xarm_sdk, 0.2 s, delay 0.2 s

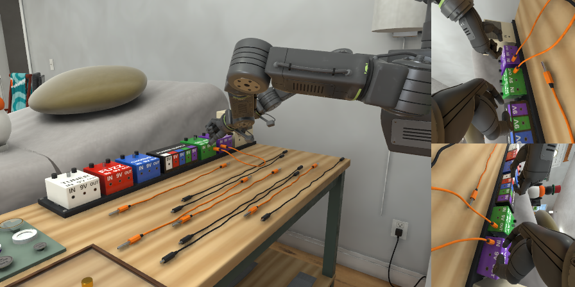R 683 -95 856, 51 -36 -78, 57 82 -1, 7, tips 15 25 90, 15 54 92, 6 37 62, -8 34 55, -18 33 50. L 671 86 864, 63 31 -71, -58 80 -16, 7, tips 14 -25 91, 15 -54 92, 6 -37 62, -8 -34 55, -18 -33 50. Base. Camera -12 930 1135, 59 -77 -25, -79 -61 -1
right.set_servo_cartesian([682.9, -95.4, 856.4, -179.6, 38.6, 145.2])
right.set_gripper_position(77)
right.move_thumb(14.6, 25.5, 90.1)
right.move_index(14.6, 53.7, 91.5)
right.move_middle(5.7, 36.9, 62.4)
right.move_ring(-8.4, 33.7, 55.4)
right.move_little(-18.2, 32.8, 49.7)
left.set_servo_cartesian([671.0, 86.3, 863.8, -167.0, 43.0, -134.9])
left.set_gripper_position(79)
left.move_thumb(14.0, -25.2, 90.9)
left.move_index(14.8, -53.6, 91.8)
left.move_middle(5.6, -37.0, 62.1)
left.move_ring(-8.0, -33.9, 55.5)
left.move_little(-18.1, -33.0, 50.0)
base.move(0.0, 0.0, 0.0)

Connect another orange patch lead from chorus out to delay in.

right.set_servo_cartesian([670.6, -114.5, 856.7, -179.6, 39.2, 126.8])
right.set_gripper_position(80)
right.move_thumb(14.5, 25.1, 90.3)
right.move_index(14.5, 53.7, 91.4)
right.move_middle(5.7, 37.0, 62.6)
right.move_ring(-8.4, 33.7, 55.7)
right.move_little(-18.1, 33.1, 49.6)
left.set_servo_cartesian([662.8, 131.5, 858.0, -172.3, 40.1, -119.1])
left.move_thumb(14.1, -25.2, 90.9)
left.move_index(14.5, -53.8, 91.2)
left.move_middle(5.5, -37.0, 62.2)
left.move_ring(-8.0, -33.9, 55.6)
left.move_little(-18.0, -33.0, 50.0)
